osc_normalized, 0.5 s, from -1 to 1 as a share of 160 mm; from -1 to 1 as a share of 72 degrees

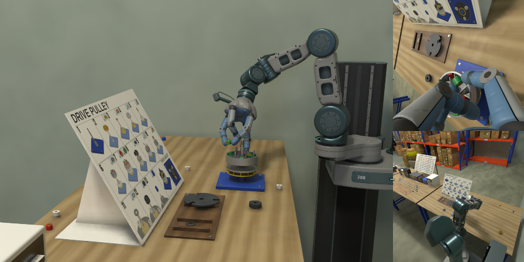R 329 -466 133, 65 -22 -73, -58 47 -66, 53, tips 0 29 121, 19 0 159, 0 100 154, -12 0 158. Base. Camera 1803 -358 473, -97 -15 -21, -15 99 1

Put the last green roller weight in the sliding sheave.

[0.040, 0.005, -0.065, -0.012, -0.019, -0.010, 0.34, 0.000, 0.000, 0.000, 0.000, 0.000, 0.000, 0.000, 0.000, 0.000, 0.000, 0.000, 0.000, 0.000, 0.000, 0.000]
